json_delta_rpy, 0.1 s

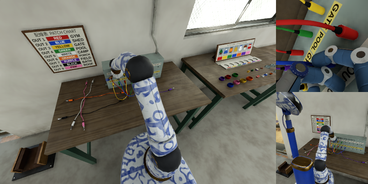R 706 95 139, 56 -3 -83, 83 -3 56, 18, tips 0 23 108, 8 -11 124, -9 -10 125. Base. Camera 11 128 705, 63 -19 -75, -29 -96 0

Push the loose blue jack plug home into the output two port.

{"arm": {"position": {"x": -4.3, "y": -0.4, "z": -0.1}, "grip": 0.17, "thumb": {"thumb_x": 0.0, "thumb_y": -2.5, "thumb_z": 0.0}, "index": {"index_x": 4.6, "index_y": 4.3, "index_z": 0.6}, "middle": {"middle_x": -4.0, "middle_y": 4.3, "middle_z": 1.0}}}
